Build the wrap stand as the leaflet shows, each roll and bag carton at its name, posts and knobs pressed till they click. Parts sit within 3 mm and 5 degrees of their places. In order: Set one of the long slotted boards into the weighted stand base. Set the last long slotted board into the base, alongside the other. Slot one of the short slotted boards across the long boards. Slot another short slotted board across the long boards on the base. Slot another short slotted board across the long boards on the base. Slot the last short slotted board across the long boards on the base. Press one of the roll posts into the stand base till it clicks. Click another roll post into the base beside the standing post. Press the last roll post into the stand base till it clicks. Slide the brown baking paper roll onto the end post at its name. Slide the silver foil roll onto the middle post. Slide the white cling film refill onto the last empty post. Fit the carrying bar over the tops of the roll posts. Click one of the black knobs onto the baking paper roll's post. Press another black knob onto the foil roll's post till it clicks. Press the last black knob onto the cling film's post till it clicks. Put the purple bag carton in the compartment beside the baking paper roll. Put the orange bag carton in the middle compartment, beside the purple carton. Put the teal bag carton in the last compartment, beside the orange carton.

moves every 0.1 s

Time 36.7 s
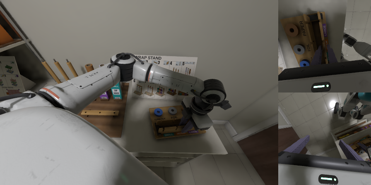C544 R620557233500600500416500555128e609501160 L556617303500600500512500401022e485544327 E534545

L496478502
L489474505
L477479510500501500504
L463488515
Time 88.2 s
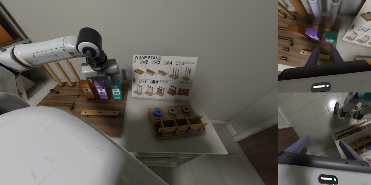C544 R620557233500600500416500555128e609501160 L454584348488592538595499533045e391536312 E534545

L452488528507496504500
L452491528507496503500
L452492528508496503500
Re500500499 L451493528508496503500e482504470
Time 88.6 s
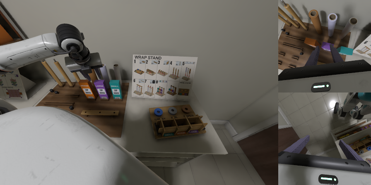C544 R620557233500600500416500555128e609501160 L433580360481587546592500538045e381536298 E534545

L451494528507497503500
L451495529507497503500
L451495528508496504500
L451494528508496504500
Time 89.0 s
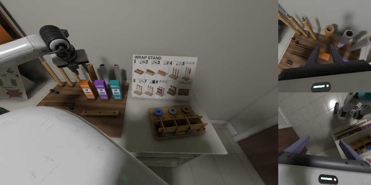C544 R620557233500600500416500555128e609501160 L411578373474580554590500543045e375537286 E534545

L451494528508496503500e493502485
L452494527507496503500e495503488
L454494526507496504500e496501492
L462495522506497503500e498500495
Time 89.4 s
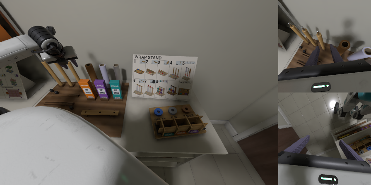C544 R620556233500600500416500555128e609501160 L390575384467573560588500548045e373537281 E534545

L473496516504498502500e498500497
L485497509503499501500e500500499
L494499504e500500500
L499500501e500500500
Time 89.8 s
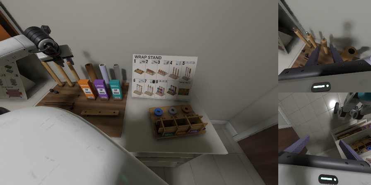C544 R620556233500600500416500555128e609501160 L384574387465571562587500549045e373537280 E534545

Le500500501
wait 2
L498505504
L496510509
L494513511
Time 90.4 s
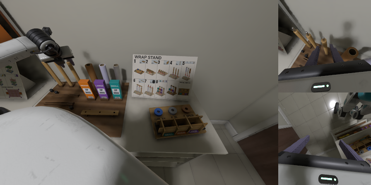C544 R620556233500600500416500555128e609501160 L383576389465571562587500549045e373537281 E534545

L493514512
L494514512
L494514513
L493514513
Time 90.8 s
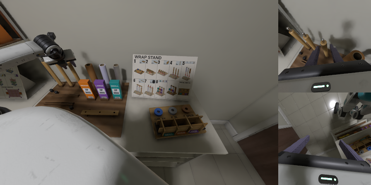C544 R620556233500600500416500555128e609501160 L380582395465571561587500549045e374536284 E534545

L493513512
L494512510
L495509508500500501460
L498505505500500501460
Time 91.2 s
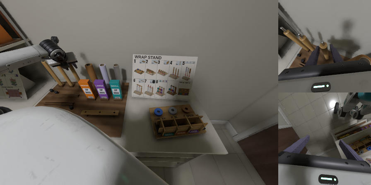C544 R620556233500600500416500555128e609501160 L377587399465571561587500549045e375536287 E534545

L499502502500500500460
hold
hold
L500500500500500500472
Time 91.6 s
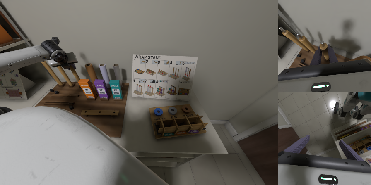C544 R620556233500600500416500555128e609501160 L377588400465571561587500549024e376536287 E534545

hold
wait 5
L500491500
L501480500
L502471500
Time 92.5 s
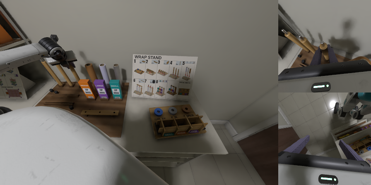C544 R620556233500600500416500555128e609501160 L377584400465571561587500549024e376536287 E534545

L504465500
L510458501500501500500
L517453501500502500500
L521451501500503500500
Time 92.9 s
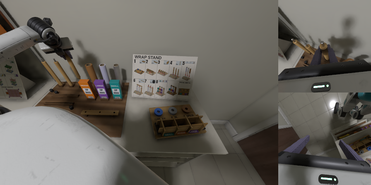C544 R620556233500600500416500555128e609501160 L382566400466571562588500548024e377536290 E534545

L522450502500503500500
L522449502501503500500
L523450502501503501500
L523454501500503501500
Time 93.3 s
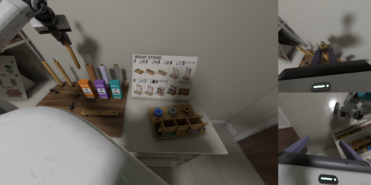C544 R620556233500600500416500555128e609501160 L391544401469571564590500543024e382535300 E534545

L523461501500503500500
L524475500501503500500e514493516
L526488498501503500500e509493509
L535496494500504500500e507495506
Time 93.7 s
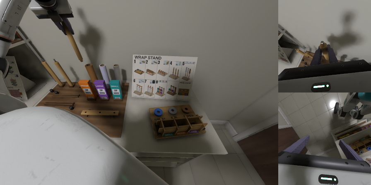C544 R620557233500600500416500555128e609501160 L402533401472571565592500539024e388533308 E534545

L546499489500506500500
L552500485500507500500
L554501483499507500500
L554501483499507500500
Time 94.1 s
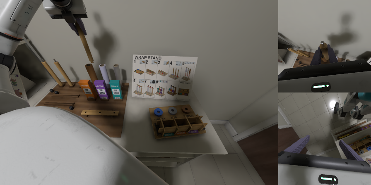C544 R620557233500600500416500555128e609501160 L424532395478570568595501530024e392531313 E534545

L555503484500508500500
L554506484500508499500
L553508483499507499500
L553511484499507500500e518495514
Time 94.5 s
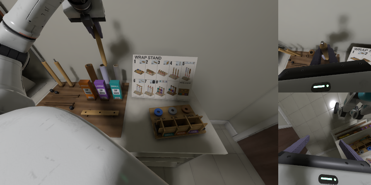C544 R620557233500600500416500555128e609501160 L448535388486571569598500519024e399530319 E534545

L553513484500507500500
L553513484500507500500
L553514483500507500500
L553515483500507500500
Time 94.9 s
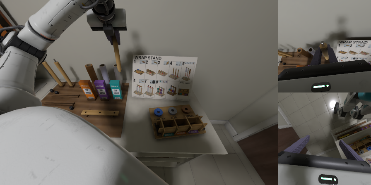C544 R620557233500600500416500555128e609501160 L471541381493570571600501509024e410529326 E534545

L552514484499507499500e527492512
L552514484499508499500e527486509
L552513483500508500500e530487509
L552514483500507500500e535493510
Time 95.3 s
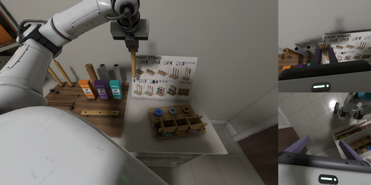C544 R620557233500600500416500555128e609501160 L495547374501571571600501498024e423524331 E534545

L553514484500507499500e537496509
L553514484500507499500e535489505
L552514483500507500500e537489503
L552513483500508500500
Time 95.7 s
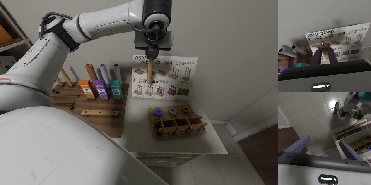C544 R620557233500600500416500555128e609501160 L518553367508571570599501488024e440520334 E534545

L553514483500508500500
L552514483500507500500
L552514482500507499500
L551514480500507499500
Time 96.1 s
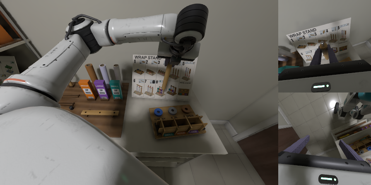C544 R620557233500600500416500555128e609501160 L541560360515571569597501477024e459522334 E534545

L550513478500507499500
L548513474500507499500
L546514471500507500500
L544514471500507500500
